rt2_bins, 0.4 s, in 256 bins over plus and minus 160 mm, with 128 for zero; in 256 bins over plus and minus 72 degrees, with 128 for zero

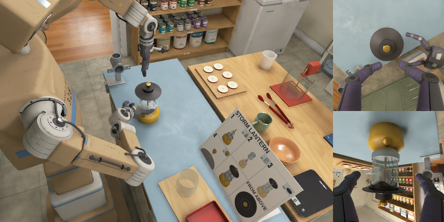R 401 47 157, 60 59 -53, -70 71 0, 118, tips 0 -68 146, 0 67 147. L 457 103 329, -1 0 -100, -55 -84 1, 34, tips 0 30 145, 0 -21 145. Base. Camera 100 -731 1059, 34 58 -74, 90 -43 8

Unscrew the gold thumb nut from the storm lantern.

0 128 128 128 128 128 128 16 128 128 128 128 128 128 143 141 110 128 128 122 162 128 127 128 128 127 128 128 128 128
